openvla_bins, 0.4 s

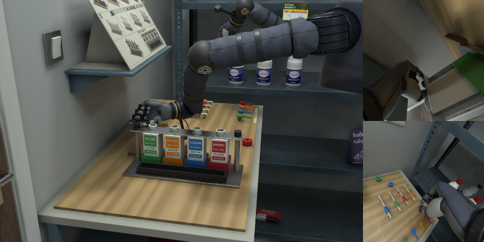R 171 -302 1668, -16 94 31, -28 -35 90, 0, tips 15 37 125, 16 56 126, 6 44 74, -10 40 66, -21 39 60. L -145 10 1284, -48 30 -83, 88 15 -45, 16, tips 15 -25 124, 15 -69 125, 6 -43 71, -10 -41 62, -22 -40 57. Base. Camera 610, -1 -94 -35

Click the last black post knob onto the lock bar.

128 128 128 128 128 128 0 128 128 128 128 128 128 128 128 128 128 128 128 128 128 128 132 120 135 128 128 128 45 128 128 128 128 128 128 128 128 131 128 128 130 129 128 129 128 128 128
